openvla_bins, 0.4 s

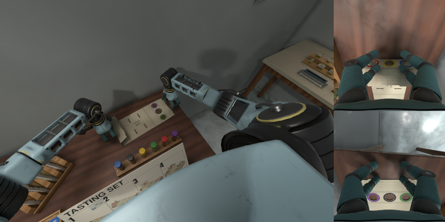R 25 -49 835, 6 50 86, 57 69 -44, 45, tips 19 -30 131, 19 31 131, -19 31 131, -19 -30 131. L -287 110 683, -1 54 84, -57 -69 44, 45, tips 18 30 131, 19 -30 132, -19 -30 130, -19 31 131. Base. Camera 1472, 0 -54 -84

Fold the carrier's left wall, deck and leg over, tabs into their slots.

128 128 128 128 128 128 102 128 128 128 128 128 128 128 128 129 128 128 128 106 138 115 128 128 128 104 128 128 128 128 128 128 128 128 128 128 128 128 128 128 128
